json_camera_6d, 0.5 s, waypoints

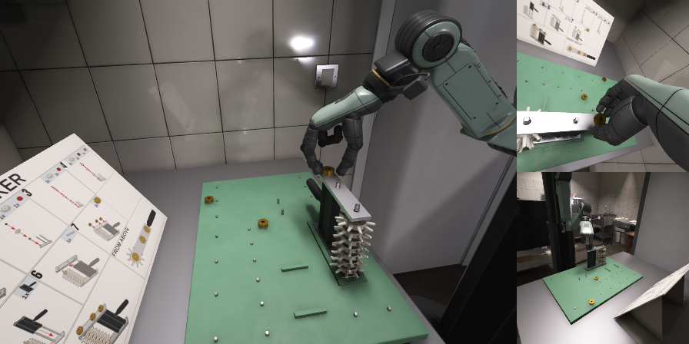R 151 -12 514, 5 88 46, -92 -15 37, 28, tips 20 33 149, 31 80 150, 8 80 150, -14 51 70. Base. Camera 422, -4 -89 -46
{"arm": {"position": [0.151, -0.012, 0.514], "rotation": [-0.397, 0.443, -0.804, -0.917, -0.147, 0.371], "gripper": 0.028, "thumb": [0.020, 0.033, 0.149], "index": [0.031, 0.080, 0.150], "middle": [0.008, 0.080, 0.150], "ring": [-0.014, 0.051, 0.070]}, "base": [0.000, 0.000, 0.000]}

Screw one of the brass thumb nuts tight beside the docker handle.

{"arm": {"position": [0.150, -0.012, 0.515], "rotation": [0.300, 0.434, -0.850, -0.953, 0.172, -0.249], "gripper": 0.028, "thumb": [0.020, 0.033, 0.149], "index": [0.031, 0.079, 0.150], "middle": [0.008, 0.080, 0.150], "ring": [-0.014, 0.048, 0.079]}, "base": [0.000, 0.000, 0.000]}
